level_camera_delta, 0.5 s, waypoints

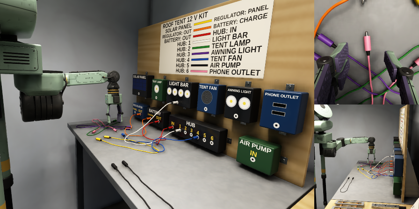R -234 280 1078, 7 99 -10, -80 0 -60, 54. Base. Camera 350, 1 16 99, 100 -5 0

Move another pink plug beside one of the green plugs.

R495520500500494500470 B500499500
